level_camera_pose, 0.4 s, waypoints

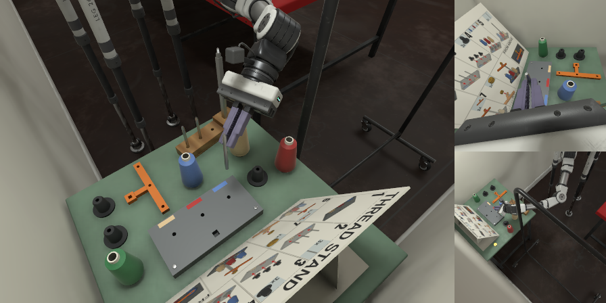R -24 394 337, -46 57 -69, -83 0 56, 6. Base. Camera 1379, -5 79 62, 100 7 0
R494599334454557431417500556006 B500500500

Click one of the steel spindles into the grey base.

R493616331455557431417500555000
